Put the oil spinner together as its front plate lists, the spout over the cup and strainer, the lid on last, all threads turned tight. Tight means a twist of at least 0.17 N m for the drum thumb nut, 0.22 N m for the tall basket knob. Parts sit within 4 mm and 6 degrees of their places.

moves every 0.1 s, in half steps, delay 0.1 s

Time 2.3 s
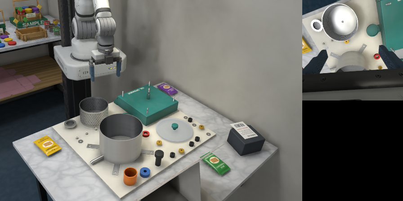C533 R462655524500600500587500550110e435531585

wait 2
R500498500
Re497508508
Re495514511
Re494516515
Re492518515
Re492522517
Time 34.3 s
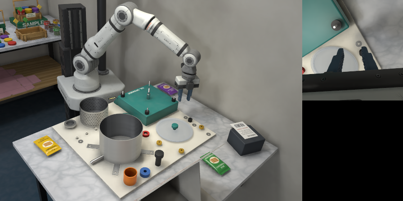C533 R560692545499600500597501524037e480599583

R548558453500538500500
R536548466498528498500
R523530478498516498500
R509514491
hold
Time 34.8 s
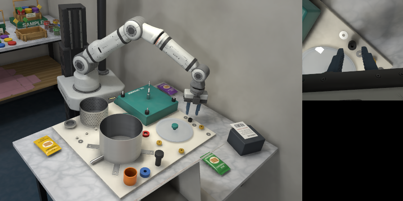C533 R569704536499600500600501498037e492612575

hold
hold
hold
R498520500
R496540500
R496548500
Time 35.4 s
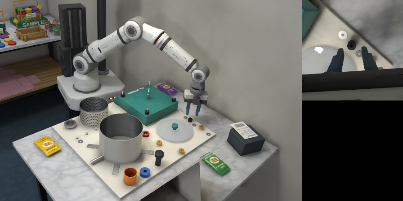C533 R569705536500600500600500498037e492613575

R498540500
R498522500
hold
R500500502500502500500
R500498502
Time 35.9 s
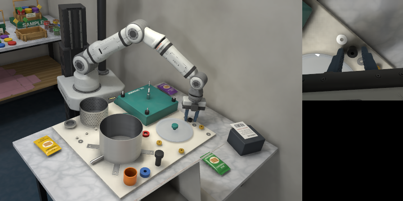C533 R569714536500600500600500498037e494615574

hold
hold
hold
R500500500500500500478
hold
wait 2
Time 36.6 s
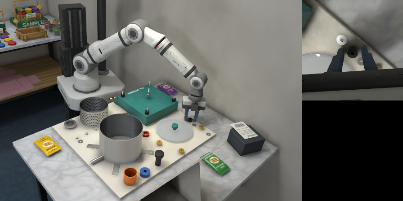C533 R569714536500600500600500497033e494615574

hold
hold
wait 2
R500472500
R498442502
R493414507
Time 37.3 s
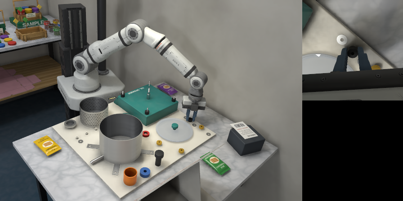C533 R569713536500600500600500497021e494615574

R484404518
R464412536
R445430554
R432452569500502500500
R425468574
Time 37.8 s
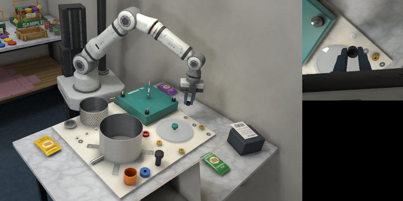C533 R562690543500600500600500497021e482601581

R423478576502504502500
R423482576
R423488576
R423492578500502500500
R423496578500504500500
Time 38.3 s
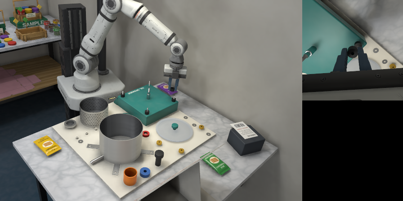C533 R542684563500600500600500495021e463587594

R423500578
R421504577
R425506576500502502500
R436506563
R452506547502502500500
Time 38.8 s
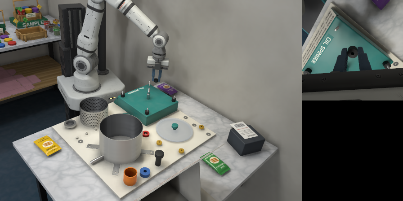C533 R521685583500600499600500493021e443580604

R473504525502502500500
hold
hold
R502500500
R500502502
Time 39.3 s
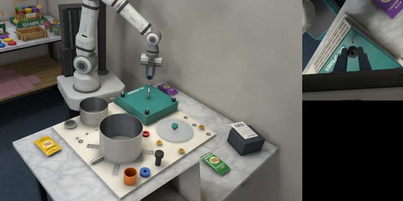C533 R515686590500600500600500491021e437579606

R503508510
R504516519
R504520515
R501518506
R500514502
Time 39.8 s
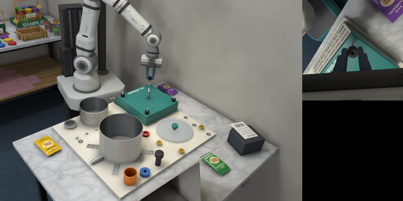C533 R515689592500600500600500491021e439579606

R500510500
R500506500
hold
hold
hold
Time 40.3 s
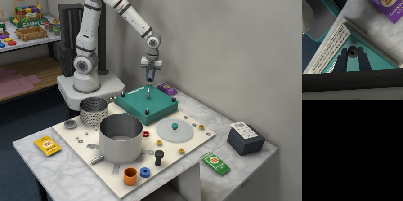C533 R515691593500600500600500491021e441579606

R500518500
R500536500
R500540500
R498528500
R498516500
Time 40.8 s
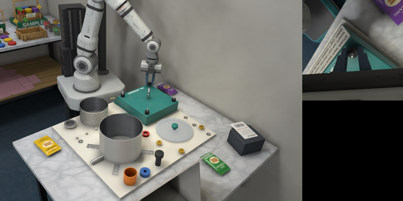C533 R515698593500600500600500491021e444580605

hold
hold
R500500500500500500510
R500500500500500500509
hold
hold
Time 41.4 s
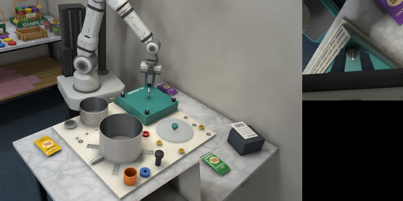C533 R515699593499600500600501491031e446580605

R502496500
R502480500
R500462498
R498446496
R500442486
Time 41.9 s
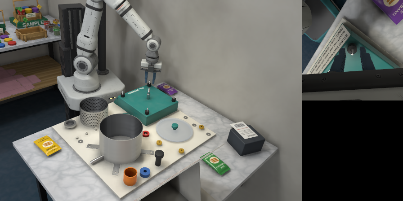C533 R515694592500600500600500491030e443579606

R499442458
R495446425
R495458403
R496470397500502500500
R494478395
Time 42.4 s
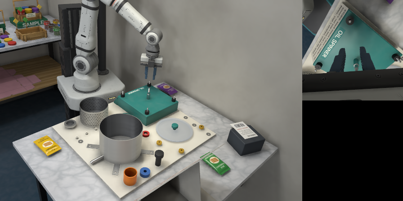C533 R514681579500600500600500491030e437579605

R492482392
R493484390
R495486391
R495488391498502500500
R494490393
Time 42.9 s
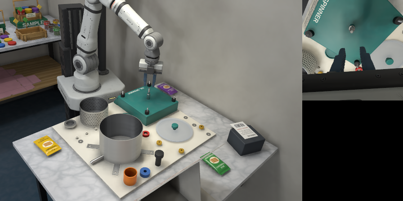C533 R512675547500600501600500490030e442580597

R495492391
R495494391
R493498390500502500500
R492500392
R494502393
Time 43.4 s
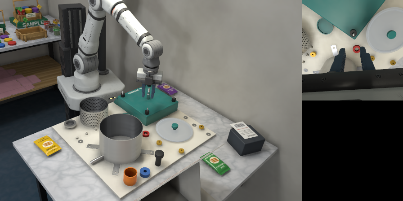C533 R511673519500600501599500489030e449584583

R494502393
R495504391498502500500
R493508390
R494510393
R494510397
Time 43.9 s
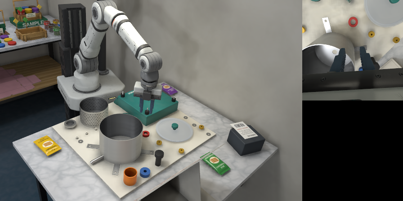C533 R509675490500600501599500488030e456593565

R494508411
R496506433
R498502464
hold
hold
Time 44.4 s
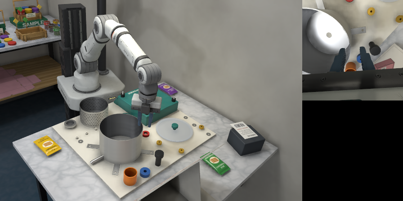C533 R508676472500600501599500488030e460605551

hold
hold
hold
R496516504500502500496
R491536505
R492554503
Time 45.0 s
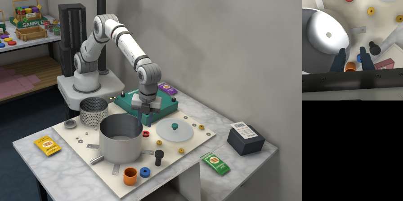C533 R508677472500600500599500488030e460604551

R498562502
R500556500
R500542500
R498522500
hold
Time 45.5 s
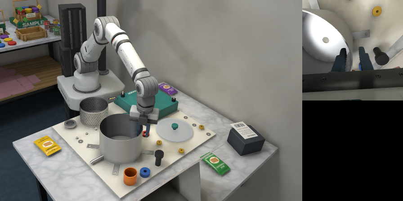C533 R507691473500600500599500487026e461606549

hold
hold
hold
R500500500500500500474
hold
hold
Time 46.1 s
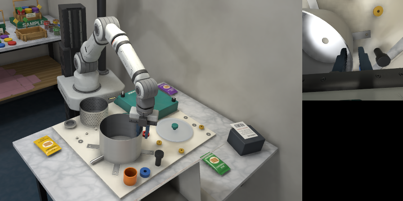C533 R507692473500600500599500487019e461606549

hold
hold
hold
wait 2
R502480504
R505458513
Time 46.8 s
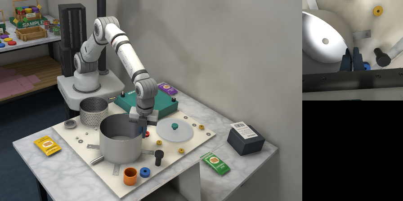C533 R506692473500600500599500487004e460606549

R510434535
R517420558499498506500
R524420573
R527426580
R527434584
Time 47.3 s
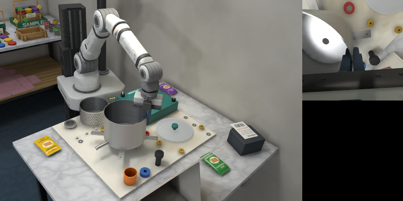C533 R510679481500600500599500488004e459599558

R528438586
R528444590
R530448592
R531454594
R531460596
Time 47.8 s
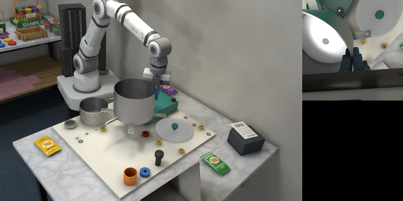C533 R518662506500600500599500487004e456589574

R531468598
R533474600
R535480601
R532486602
R532492602
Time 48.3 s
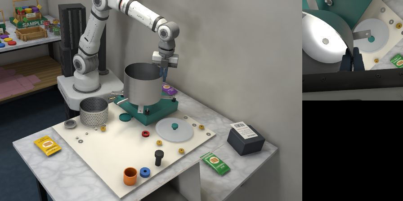C533 R527655532500600500599499487004e453584587

R531500598
R527502584
R521502563
R510500533500498504500
R503498510
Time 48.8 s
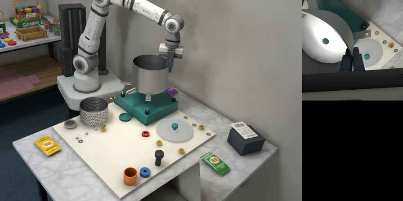C533 R535656554501600500599499487004e452583595

hold
R498496500502500504500
hold
R498498500
R498512498
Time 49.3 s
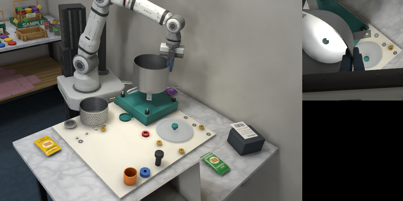C533 R536656557500600500599500488004e452583596

R498526498502500504500
R498534498
R496536500
R496536502
R498532502
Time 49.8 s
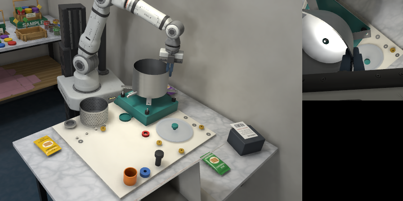C533 R536663556501600500599500488004e454583595

R498520500
R498512500
R498506500
R498506502
R498502502
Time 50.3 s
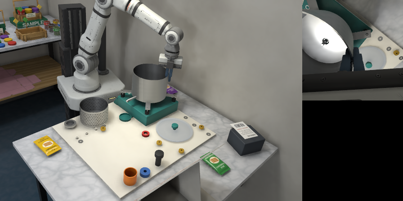C533 R536670556500600501599500488004e455584594

hold
R498496500
hold
hold
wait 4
R496504502
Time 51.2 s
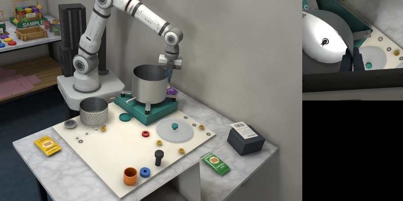C533 R536671556500600501599500488004e455584594

R496512502
R498514500
R498508500
R498502500
hold
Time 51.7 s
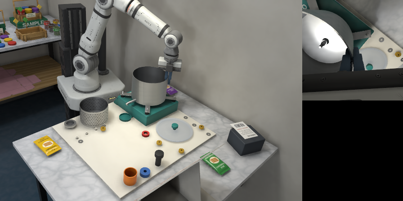C533 R535674557500600500599500488004e456584594

hold
R498502502500500502533
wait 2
R500502500
R500500500500500500500
R500500500
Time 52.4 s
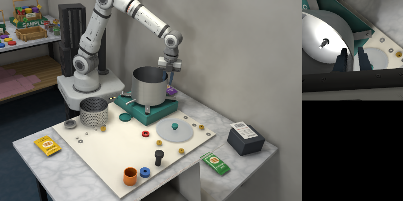C533 R535674557499600500599501488027e456584594

hold
hold
R500490500
R500472500
R500456500
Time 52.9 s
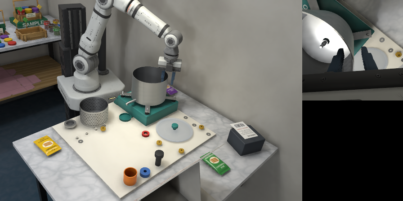C533 R535673557500600500599500488037e456584594

R500450500
R504440496500496500500
R509428493500490500500
R522446482500472500500
R542492469500448500500
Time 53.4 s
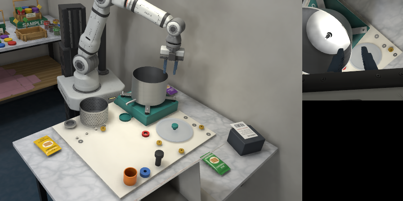C533 R537657556500600500600500494037e454583595

R557536458500432500500
R562562455500428500500
R557572456500428500500
R555578458500430500500
R555580460500432500500
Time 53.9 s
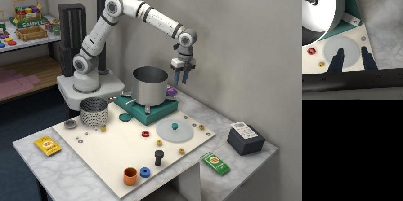C533 R551669545499600500585501552037e468591587

R553582462500434498500
R551584462500436498500
R549584461500438498500
R547584463500440500500
R546586465500442500500
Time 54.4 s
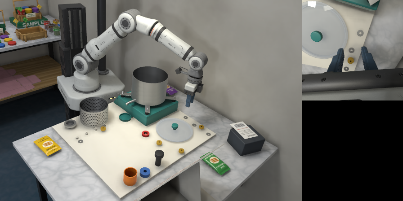C533 R565691534499600500542500591037e485605577

R542578471500448498500
R533564476500458498500
R520540484498474498500
R509518493
hold
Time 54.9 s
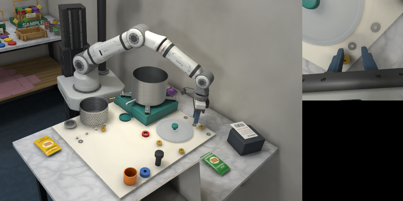C533 R573707528499600500507500600037e496619570

R500498502500500500500
hold
hold
hold
R498518500
R498538498
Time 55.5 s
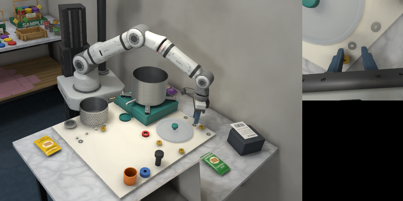C533 R573708528500600500506500600037e496620570

R500540498
R500526500
R500510500
R500504500
hold
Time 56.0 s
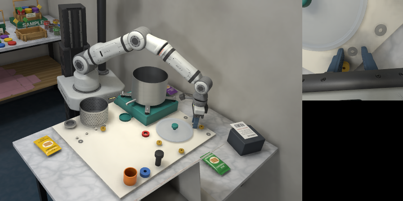C533 R573715528500600500506500600037e498622569

hold
R500500500500500500479
R500498500
hold
hold
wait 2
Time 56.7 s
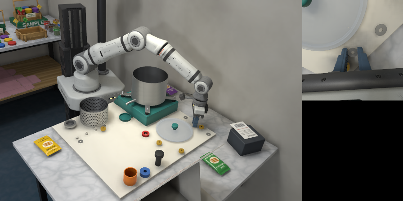C533 R573715528500600500506500600020e497622569

hold
R500498500500500500495
hold
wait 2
R500474500
R500444500
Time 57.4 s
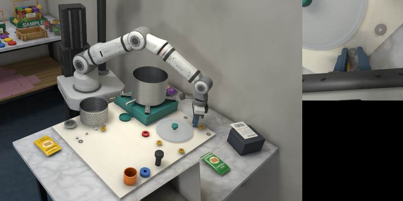C533 R573714528499600500506500600020e497622569

R498414502
R494400501
R480396502
R464400502
R443410505500498498500
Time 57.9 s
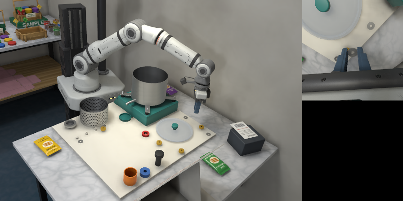C533 R571691528500600500506500600020e492614572

R429420506
R419428507500500498500
R414434508
R410438510500500500500
R410440514500498498500
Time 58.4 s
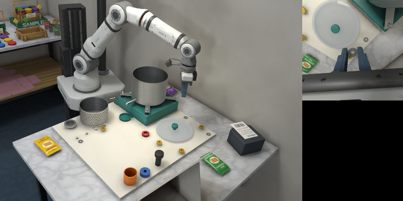C533 R551671530502600500505500600020e474597578

R407444517
R407448521500500498500
R404454527
R404460531500500498500
R403466535
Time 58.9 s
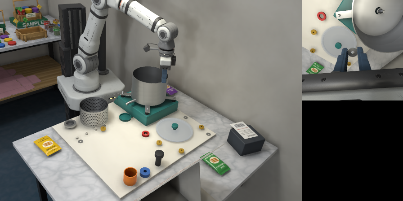C533 R526657535505600499505500600020e452584589

R403472539
R404478545500498498500
R404484549
R405490551500500498500
R407500554
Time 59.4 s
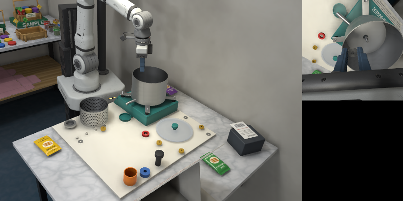C533 R500651547507600499504501600020e429578605

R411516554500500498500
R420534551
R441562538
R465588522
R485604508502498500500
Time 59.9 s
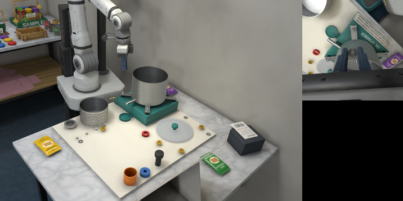C533 R480661559509600499504501600020e411579621

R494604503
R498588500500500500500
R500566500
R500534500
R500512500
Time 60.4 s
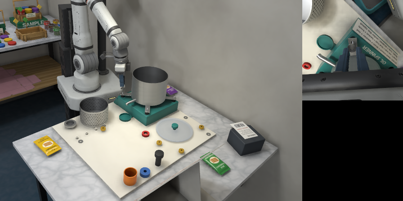C533 R479684560508600500503500600015e416578616

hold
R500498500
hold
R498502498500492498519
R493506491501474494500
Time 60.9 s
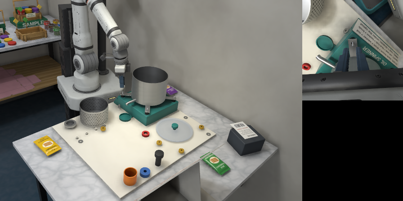C533 R479684560509600500503500600015e417578616

R490512485501454490500
R484520478504434486500
R483534476506424485500
R483556474506424485500
R484572478505434489500
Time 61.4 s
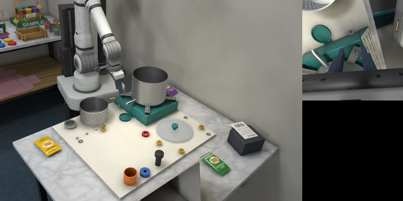C533 R476690555517598510453499588034e422578612

R489574487503460494500
R496558496500482498500
R498530502
R498508502500500500500
hold
